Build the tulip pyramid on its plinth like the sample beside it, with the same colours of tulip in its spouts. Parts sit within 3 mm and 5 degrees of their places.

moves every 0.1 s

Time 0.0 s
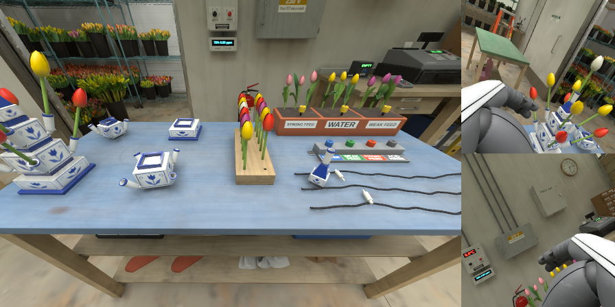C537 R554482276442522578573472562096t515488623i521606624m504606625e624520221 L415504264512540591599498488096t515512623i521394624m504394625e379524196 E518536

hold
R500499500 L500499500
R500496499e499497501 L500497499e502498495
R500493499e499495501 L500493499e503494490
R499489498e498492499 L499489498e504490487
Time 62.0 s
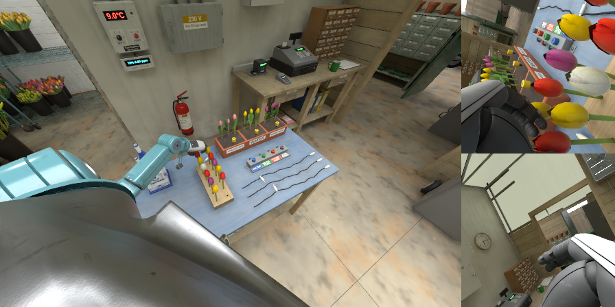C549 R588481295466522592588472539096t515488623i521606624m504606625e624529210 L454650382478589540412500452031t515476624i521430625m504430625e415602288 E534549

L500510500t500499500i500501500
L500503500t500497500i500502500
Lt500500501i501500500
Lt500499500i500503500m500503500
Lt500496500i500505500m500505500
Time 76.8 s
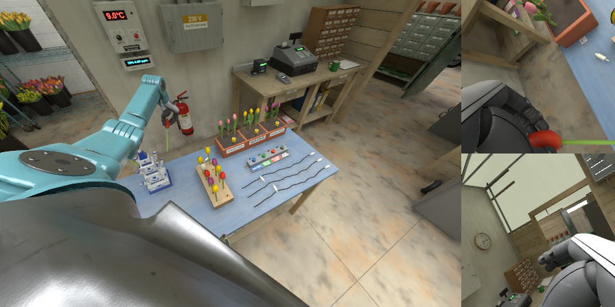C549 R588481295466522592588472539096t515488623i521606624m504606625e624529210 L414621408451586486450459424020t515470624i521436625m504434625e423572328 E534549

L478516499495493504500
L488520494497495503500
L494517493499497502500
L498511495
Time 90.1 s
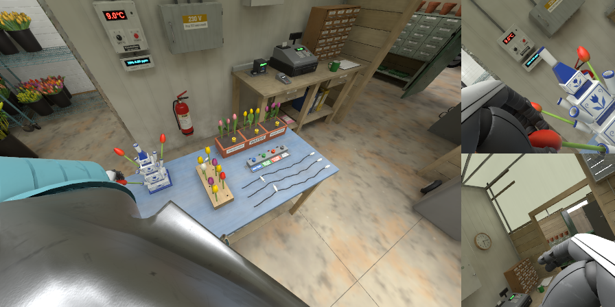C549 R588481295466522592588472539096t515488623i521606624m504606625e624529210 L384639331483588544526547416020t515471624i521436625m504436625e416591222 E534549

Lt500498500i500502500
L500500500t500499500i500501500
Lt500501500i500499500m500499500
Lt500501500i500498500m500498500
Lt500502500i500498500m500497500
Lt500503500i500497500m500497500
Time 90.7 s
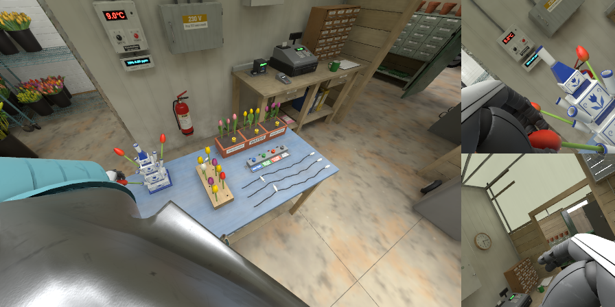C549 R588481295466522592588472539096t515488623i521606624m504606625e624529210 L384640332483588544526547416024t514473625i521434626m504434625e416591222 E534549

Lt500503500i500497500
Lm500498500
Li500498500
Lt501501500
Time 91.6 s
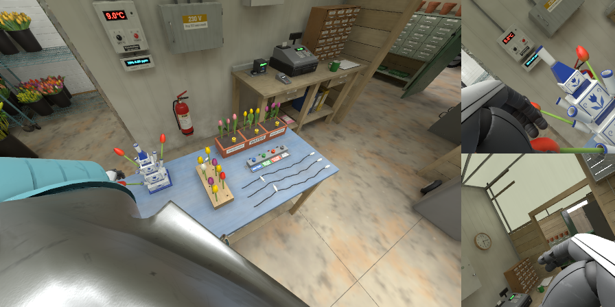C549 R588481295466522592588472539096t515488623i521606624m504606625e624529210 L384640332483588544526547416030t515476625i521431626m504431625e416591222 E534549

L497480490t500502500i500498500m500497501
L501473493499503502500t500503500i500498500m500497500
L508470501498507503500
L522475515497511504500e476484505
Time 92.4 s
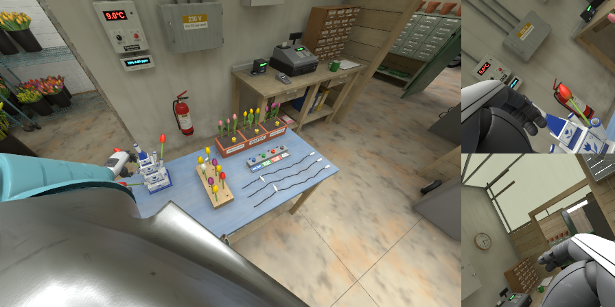C549 R588481295466522592588472539096t515488623i521606624m504606625e624529210 L402622342485590540499541409036t515479625i521428626m504428625e401583228 E534549

L543486531496516505500
L544488529496516506500
L545490526495516506500
L547494522495517506500
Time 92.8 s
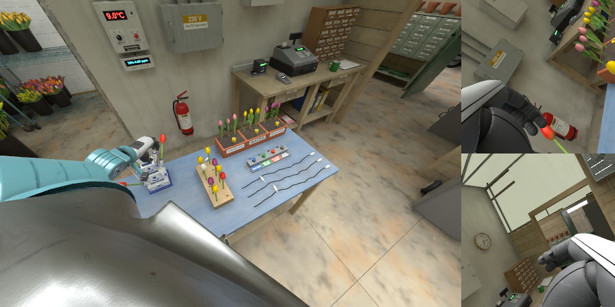C549 R588481295466522592588472539096t515488623i521606624m504606625e624529210 L418618353486591538477535409036t515479625i521428626m504428625e392584248 E534549

L549498517495517505500
L549503510495517505500
L550508504495517506500
L551513498496517506500
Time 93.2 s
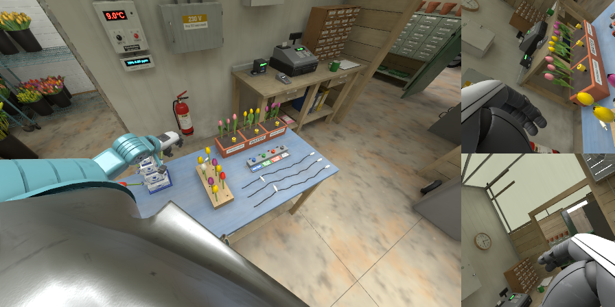C549 R588481295466522592588472539096t515488623i521606624m504606625e624529210 L442619359487593534449523417036t515479625i521428626m504428625e388583268 E534549

L551516494496516505500
L550518491495516505500e508502537
L549520489495516505500
L549521488495516505500
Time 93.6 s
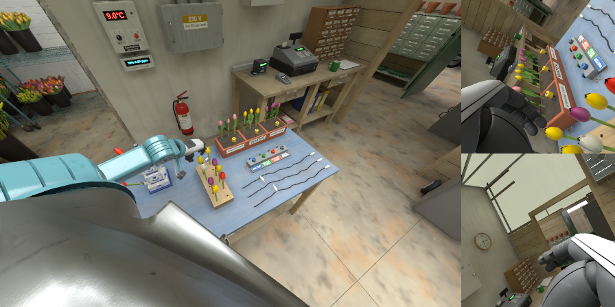C549 R588481295466522592588472539096t515488623i521606624m504606625e624529210 L463626356487594531430513430036t515479625i521428626m504428625e393585283 E534549

L549520488495516505500
L548519488495515504500
L544518489496514504500
L533516491497511503500
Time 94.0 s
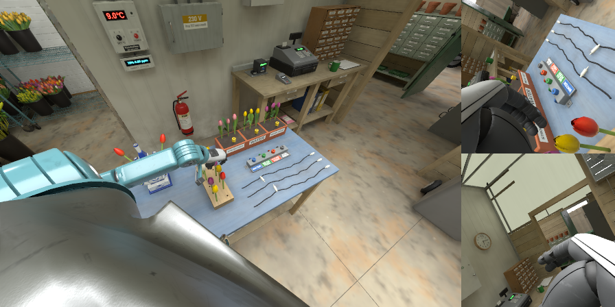C549 R588481295466522592588472539096t515488623i521606624m504606625e624529210 L481634351486595528417504445036t515479625i521428626m504428625e404592295 E534549

L521513495498507502500
L509507497498504501500
L503502499
hold
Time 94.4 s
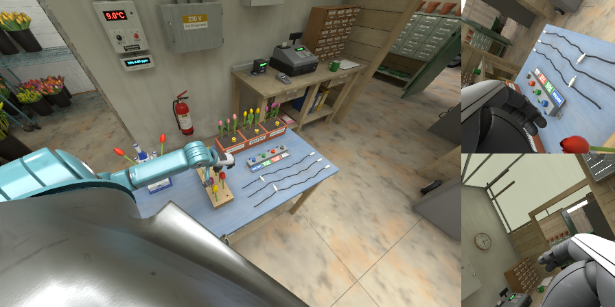C549 R588481295466522592588472539096t515488623i521606624m504606625e624529210 L489638349485595526412500453036t515479625i521428626m504428625e409594297 E534549

hold
L499510500
L499519499501499499500t500496500i500503500m500502500
L499524499t500496499m500501500
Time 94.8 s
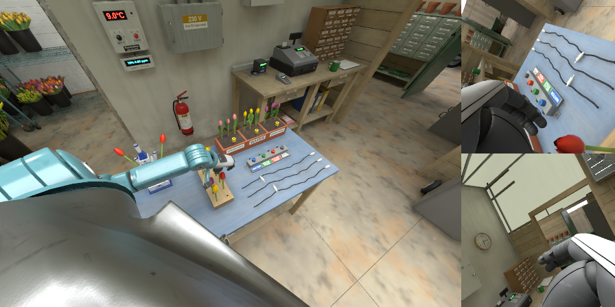C549 R588481295466522592588472539096t515488623i521606624m504606625e624529210 L489642349486595527412500452035t515478625i521428626m504428625e409595295 E534549

L499523499t500495499
L500521500t500499500
L500517500t500497500i500502500m500501500
L500510500t500501500i500501500m500502500
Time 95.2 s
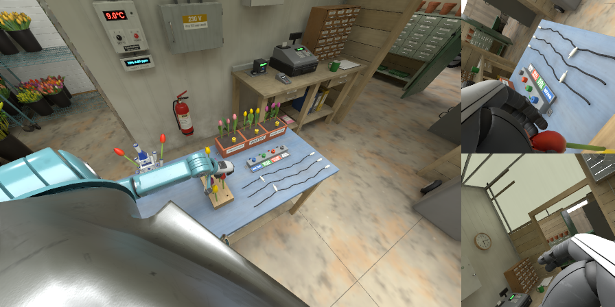C549 R588481295466522592588472539096t515488623i521606624m504606625e624529210 L489650349486595527412501452030t515475624i521431626m504429625e410597292 E534549

L500504500t500498500i500502500m500501500
Lt500502500i500499500m500502500
Lt500499500i500503500m500502500
Lt500496500i500506500m500504500
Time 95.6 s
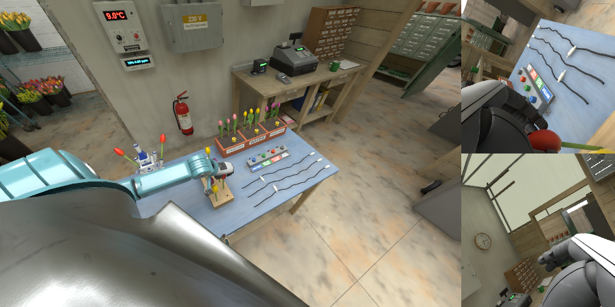C549 R588481295466522592588472539096t515488623i521606624m504606625e624529210 L489652349486595527412501452028t515474624i521432626m504431625e410598292 E534549

Lt500496500i500506500m500504500
Lt500496500i500506500m500504500
Lt500501500i500500499m500504500
Lm500504500
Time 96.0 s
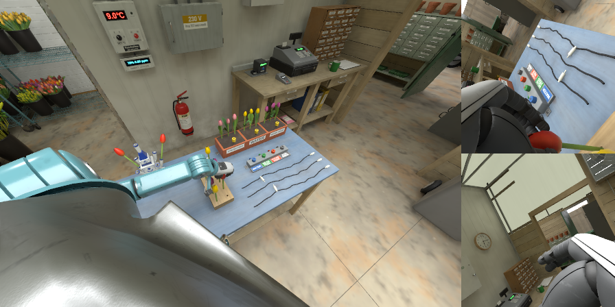C549 R588481295466522592588472539096t515488623i521606624m504606625e624529210 L489652349486595527412501452022t515473625i521437626m504435625e410598292 E534549

Lm500505500
Lt500495499i500504500m500499500
L500498500t500494499i500505500
L500492500
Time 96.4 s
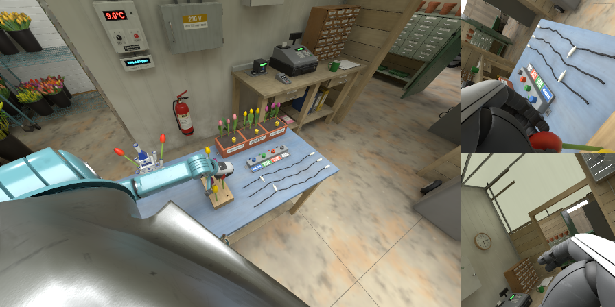C549 R588481295466522592588472539096t515488623i521606624m504606625e624529210 L489652349486595527412501452022t515474624i521437625m504437626e410598292 E534549

L500484500m500501499
L500479500
L500478500m500501500
L500480500
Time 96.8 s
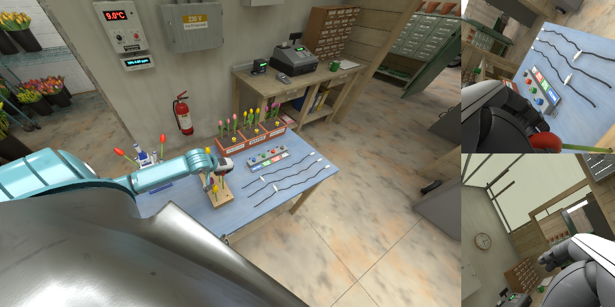C549 R588481295466522592588472539096t515488623i521606624m504606625e624529210 L489645349486595527412501452020t515472624i521438626m504436625e409596294 E534549

L500484500
L500491500
hold
hold
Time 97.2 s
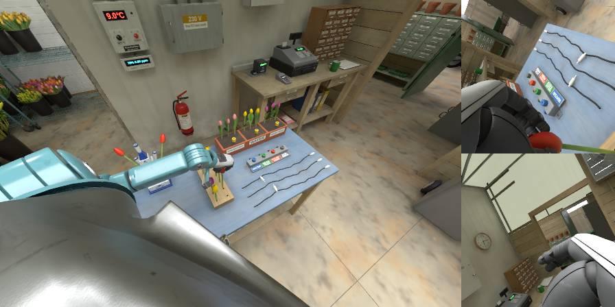C549 R588481295466522592588472539096t515488623i521606624m504606625e624529210 L489640349486595527412501452020t515472624i521438626m504436625e408594296 E534549

hold
L490495500501500503500
L478490501501499506500
L464487502502498510500
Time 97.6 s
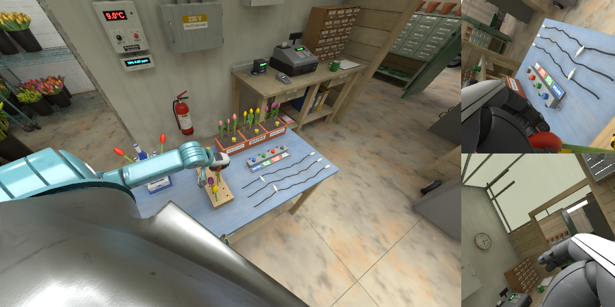C549 R588481295466522592588472539096t515488623i521606624m504606625e623529210 L484637349482594528412498452020t515472624i521438626m504436625e405592296 E534549

L454487503503498513500
L449487503504498514500
L447487503504498514500
L447487503504497514500e473463497
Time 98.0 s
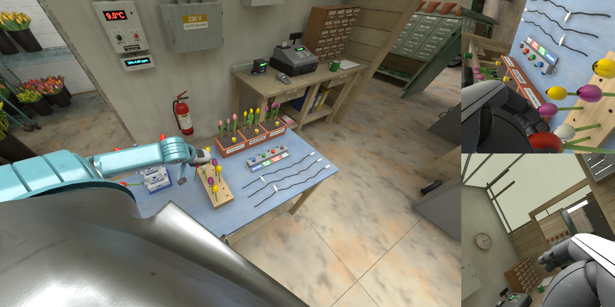C549 R588481295466522592588472539096t515488623i521606624m504606625e624529210 L459631351461586532416482448020t515472624i521438626m504436625e393578297 E534549

L448487503504497515500e477466495
L451490503503498514500e481471492
L455494503503498513500e485479488
L467502503503498510500
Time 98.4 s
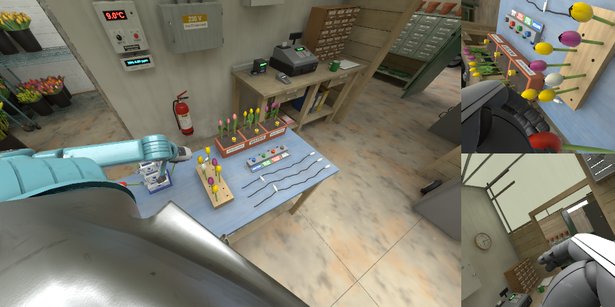C549 R588481295466522592588472539096t515488623i521606624m504606625e624529210 L439627352445576535423469445020t515472624i521438626m504436625e384566293 E534549

L480509503502499506500
L491508502
L497504501500499501500
L500501500
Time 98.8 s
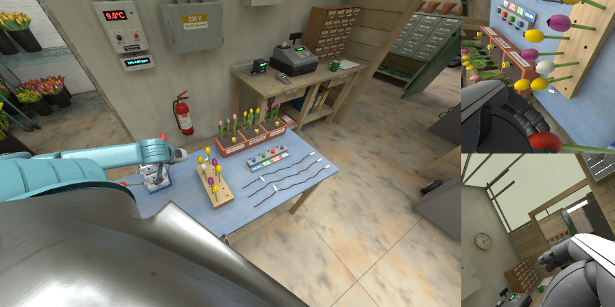C549 R588481295466522592588472539096t515488623i521606624m504606625e624529210 L435629353442573535424467443020t515472624i521438626m504436625e383565291 E534549

hold
L500500500
L499504500
L497508501
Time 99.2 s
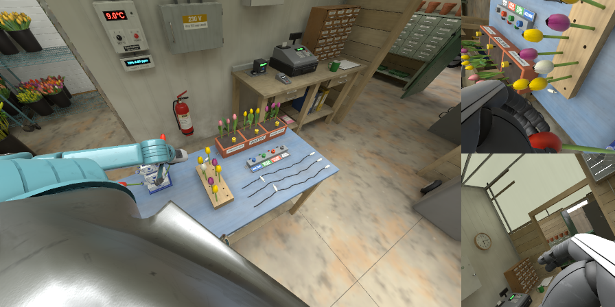C549 R588481295466522592588472539096t515488623i521606624m504606625e624529210 L435630353442573535425467443020t515472624i521438626m504436625e384566291 E534549

L496509501
L496508501
L497506501
hold
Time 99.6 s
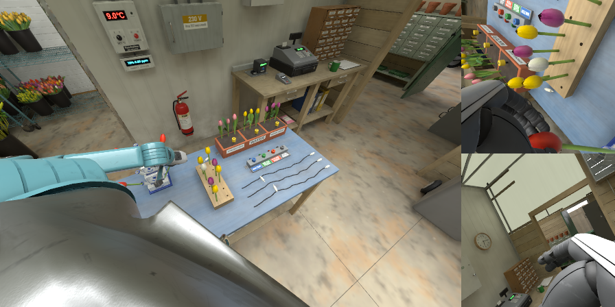C549 R588481295466522592588472539096t515488623i521606624m504606625e624529210 L434634353442573535425467443020t515472624i521438626m504436625e384567290 E534549

hold
hold
hold
L497504501501501500500
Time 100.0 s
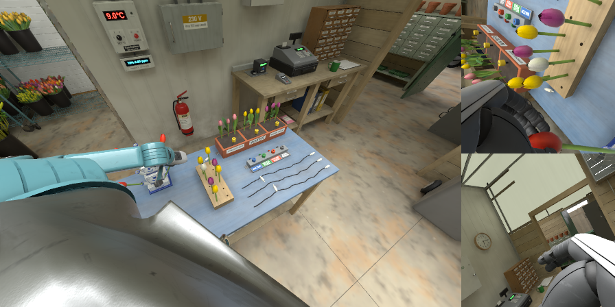C549 R588481295466522592588472539096t515488623i521606624m504606625e624529210 L434633353442573535425467443020t515472624i521438626m504436625e384567290 E534549

L495509502
L493512502
L493512501500500501500
L494511502
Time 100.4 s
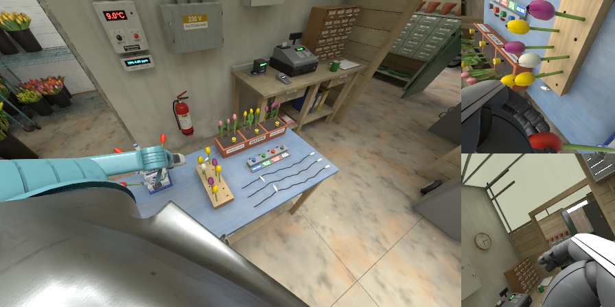C549 R588481295466522592588472539096t515488623i521606624m504606625e624529210 L431638354441572536424467444020t515472624i521438626m504436625e384568288 E534549

L495509502
L497506501501500500500
Lt501498500
Lt500499500i500501500
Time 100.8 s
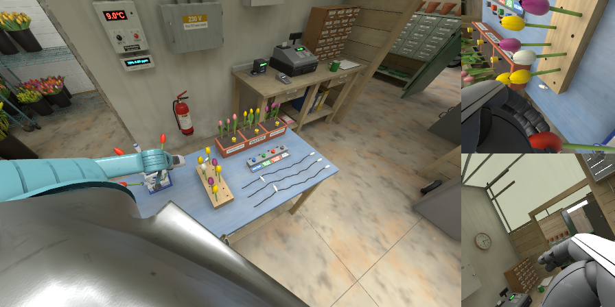C549 R588481295466522592588472539096t515488623i521606624m504606625e624529210 L430641355441572537424467443020t515472624i521438626m504436625e384569287 E534549

Lt500501500i500499500m500499500
Lt500501500i500498500m500498500
Lt500502500i500498500m500497500
Lt500503500i500497500m500497500
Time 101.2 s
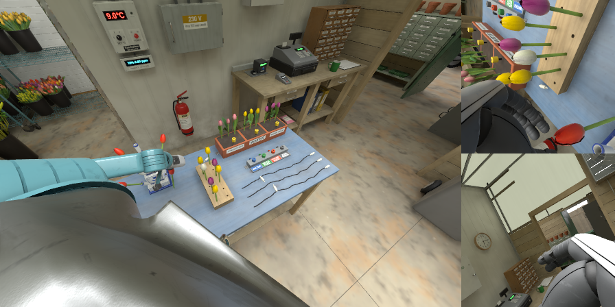C549 R588481295466522592588472539096t515488623i521606624m504606625e624529210 L430640355441572537424467443023t515473624i522436626m504434625e384569287 E534549

Lt500503500i500494500m500496500
hold
hold
hold
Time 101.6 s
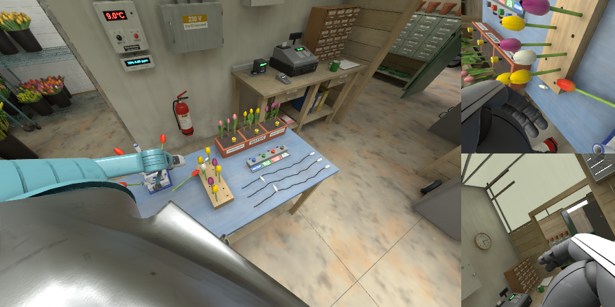C549 R588481295466522592588472539096t515488623i521606624m504606625e624529210 L430640355441572537424467443030t515476624i522431626m504431625e384569287 E534549

hold
hold
hold
hold
L501499500t501500500
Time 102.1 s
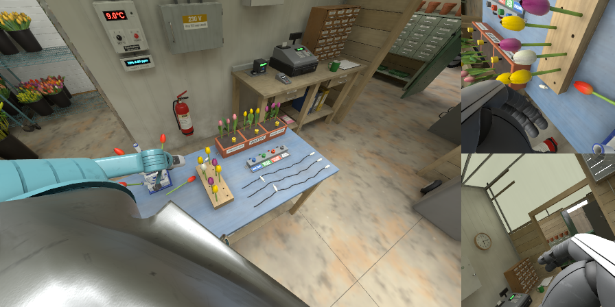C549 R588481295466522592588472539096t515488623i521606624m504606625e624529210 L430640355441572537424467443030t515476624i522431626m504431625e384569287 E534549

L505490498t501504500i500496500m500496500
L509481497500499499500t500502500i500498500m500498500
L509475498500496496500t500503500i500498500m500498500
L507476499500492493500t500501500
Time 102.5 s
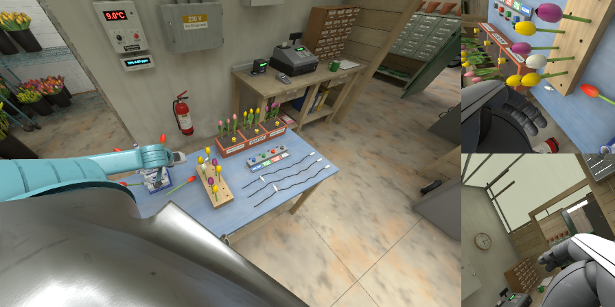C549 R588481295466522592588472539096t515488623i521606624m504606625e624529210 L433634354442574536425469441035t515478624i522428626m504428625e383568288 E534549

L507488501501488490500e502506497
L509502503501487488500
L511510503501486488500
L512512503501486488500
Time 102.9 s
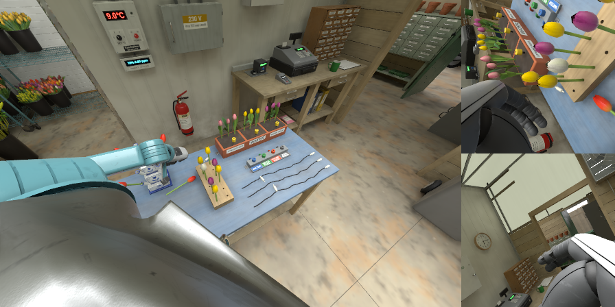C549 R588481295466522592588472539096t515488623i521606624m504606625e624529210 L436632354448581528432480430035t515479624i522428626m504428625e385573286 E534549

L512512503502487488500
L511512502502487488500
L511512502501486488500
L511512502501486488500
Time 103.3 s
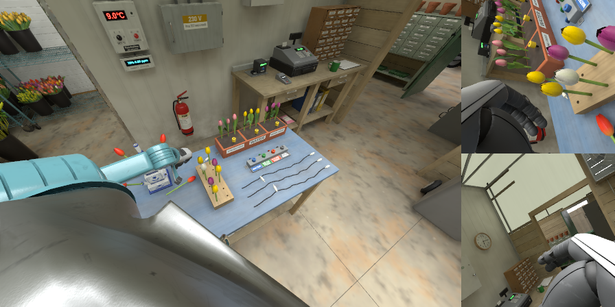C549 R588481295466522592588472539096t515488623i521606624m504606625e624529210 L441637355459589520445493417036t515479624i522428626m504428625e391584282 E534549

L511512503502487488500
L510512503502487488500
L508513502501487488500
L505513503501486488500
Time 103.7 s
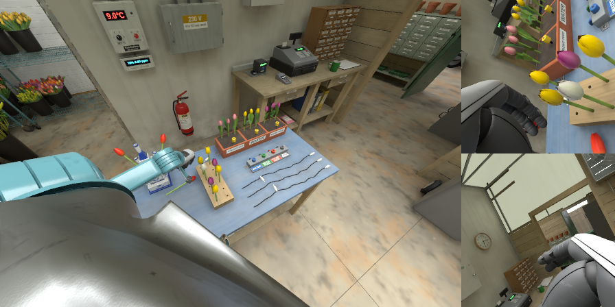C549 R588481295466522592588472539096t515488623i521606624m504606625e624529210 L446643356472595514463503407036t515479624i522428626m504428625e398593276 E534549

L502512503502486488500
L500512503502487487500
L498512503501487487500
L496513503501486488500
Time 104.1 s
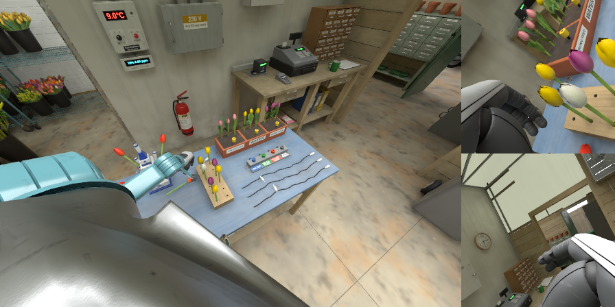C549 R588481295466522592588472539096t515488623i521606624m504606625e624529210 L447648357487598512483510402036t515479624i522428626m504428625e404599270 E534549

L493513504501486488500
L491513504501486488500
L489513504502486488500
L487513504502487488500
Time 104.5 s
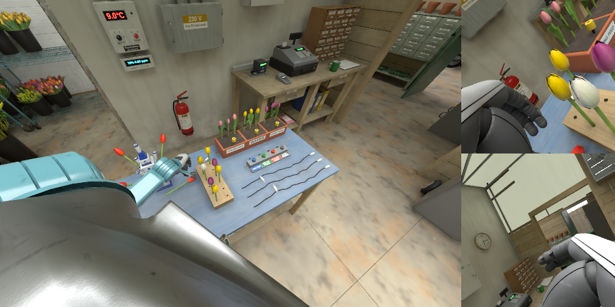C549 R588481295466522592588472539096t515488623i521606624m504606625e624529210 L445654359503599512506512401036t515479624i522428626m504428625e410603264 E534549

L486513504501487489500
L487513504501486488500e509505493
L488513504501486488500
L487513504501486488500
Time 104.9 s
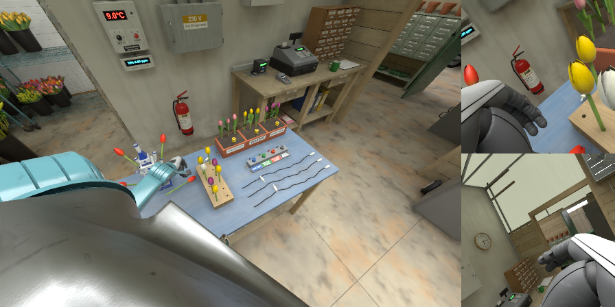C549 R588481295466522592588472539096t515488623i521606624m504606625e624529210 L440660361518597516528511405036t515479624i522428626m504428625e413605261 E534549

L488514504502486488500
L489514504502487488500
L492517505501487489500
L496521506501487489500
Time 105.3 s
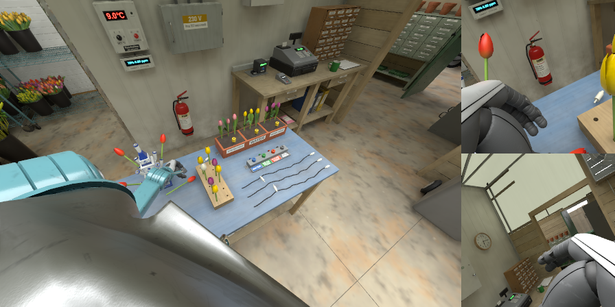C549 R588481295466522592588472539096t515488623i521606624m504606625e624529210 L435666363531592523548506413036t515479624i522428626m504428625e419608260 E534549

L501520505501489491500
L504516504501493494500e512505505
L503510502500496497500e504501504
hold
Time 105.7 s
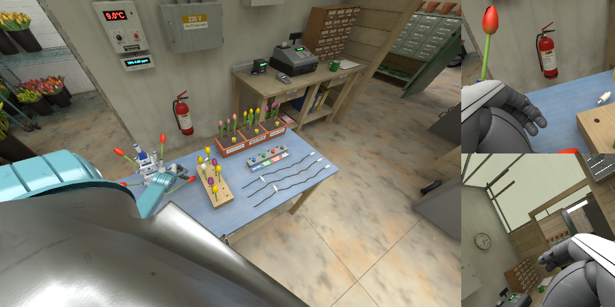C549 R588481295466522592588472539096t515488623i521606624m504606625e624529210 L436673365538588529560500420036t515479624i522428626m504428625e425610262 E534549

hold
hold
L503508502
L505516504t500498500i500502500m500502500
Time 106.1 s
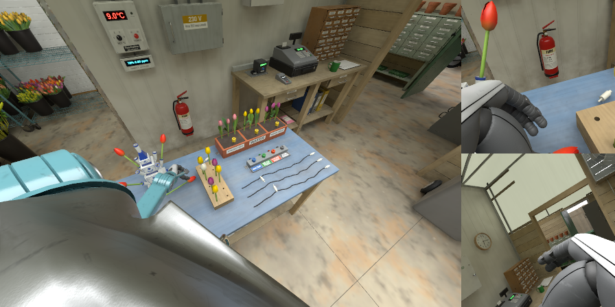C549 R588481295466522592588472539096t515488623i521606624m504606625e624529210 L436675365538588529561500421036t515479624i522428626m504428625e425610263 E534549

L507520506t500496499i499504499
L507521506t500498500i500502500
L507520505
L507519505i500499500
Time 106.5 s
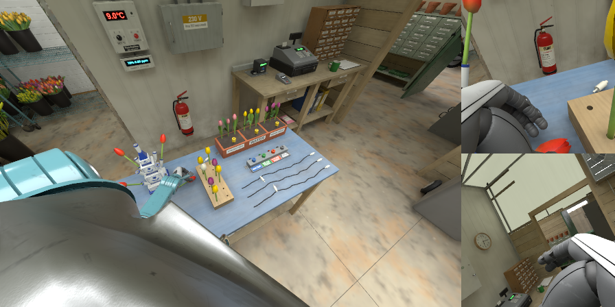C549 R588481295466522592588472539096t515488623i521606624m504606625e624529210 L440685368538588529561500421031t515476624i521430626m504430625e431612268 E534549

L506517504
L505514504
L503508502
hold
